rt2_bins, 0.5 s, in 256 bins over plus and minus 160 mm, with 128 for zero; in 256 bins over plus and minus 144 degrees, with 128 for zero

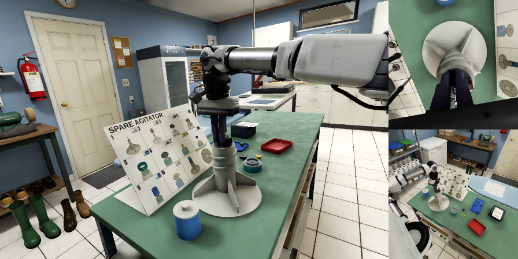R 564 361 209, 0 1 -100, 94 34 0, 10. Base. Camera 155 719 403, 80 -53 -29, -57 -81 -9

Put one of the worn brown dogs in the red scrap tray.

0 129 120 175 128 128 127 238 128 128 128
